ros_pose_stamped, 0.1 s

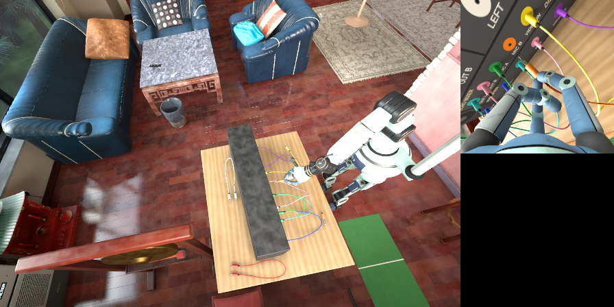R 615 65 158, 59 -22 -78, -81 -13 -58, 14, tips 0 28 102, 7 4 146, -7 5 146. Base. Camera 932 465 1254, -4 -51 -86, -97 24 -9
pose: {position: {x: 0.6147, y: 0.0648, z: 0.1579}, orientation: {x: -0.686, y: 0.647, z: -0.307, w: 0.131}}
gripper: {position: 0.0135}
thumb: {thumb_x: 0.0000, thumb_y: 0.0283, thumb_z: 0.1019}
index: {index_x: 0.0067, index_y: 0.0042, index_z: 0.1458}
middle: {middle_x: -0.0067, middle_y: 0.0046, middle_z: 0.1459}
base: {forward: 0.0000, left: 0.0000, turn_left: 0.000}

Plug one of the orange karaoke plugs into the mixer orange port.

pose: {position: {x: 0.6288, y: 0.0640, z: 0.1506}, orientation: {x: -0.682, y: 0.650, z: -0.308, w: 0.132}}
gripper: {position: 0.0177}
thumb: {thumb_x: 0.0000, thumb_y: 0.0282, thumb_z: 0.1019}
index: {index_x: -0.0110, index_y: 0.0026, index_z: 0.1358}
middle: {middle_x: 0.0110, middle_y: 0.0032, middle_z: 0.1361}
base: {forward: 0.0001, left: -0.0001, turn_left: 0.000}
